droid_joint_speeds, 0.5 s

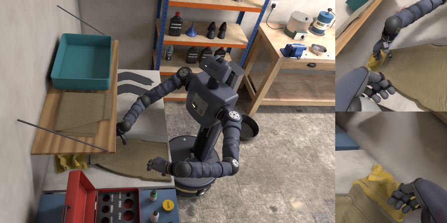R joints 63 10 -49 66 3 -71 55, 777 -118 851, 35 -8 -93, 90 -24 36, 54, tips 15 12 124, 21 82 125, 4 82 125, -13 82 122, -28 85 109. L joints 90 46 -65 66 116 -85 -51, 613 250 1003, 4 -14 -99, -26 95 -14, 50, tips 15 -15 124, 21 -79 125, 4 -79 125, -12 -80 122, -28 -81 109. Torso joints 554. Base. Camera 1112 750 2204, -47 -49 -73, -80 58 13

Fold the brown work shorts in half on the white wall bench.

[0.15, -0.17, 0.10, -0.41, 0.23, -0.09, -0.16, 0.44, 0.000, 0.000, 0.000, 0.000, 0.000, 0.000, 0.000, 0.000, 0.000, 0.000, 0.000, 0.000, 0.000, 0.000, 0.000, 0.00, 0.00, 0.00, 0.00, 0.00, 0.00, 0.00, 0.48, 0.000, 0.000, 0.000, 0.000, 0.000, 0.000, 0.000, 0.000, 0.000, 0.000, 0.000, 0.000, 0.000, 0.000, 0.000, 0.000, 0.000, 0.000, 0.000]
